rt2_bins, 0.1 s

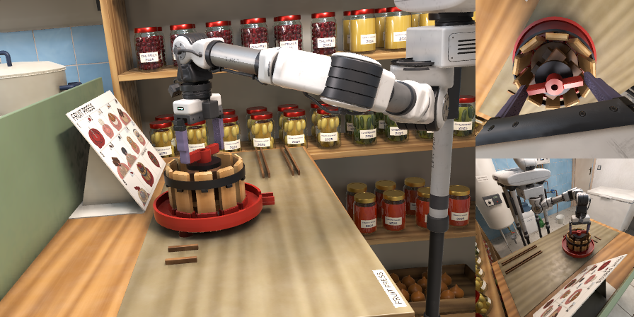R 743 37 168, 0 0 -100, -60 -80 0, 110. Base. Camera 668 1052 432, 0 -96 -27, -100 2 -8

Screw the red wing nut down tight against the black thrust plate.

0 128 128 133 128 128 128 1 128 128 128
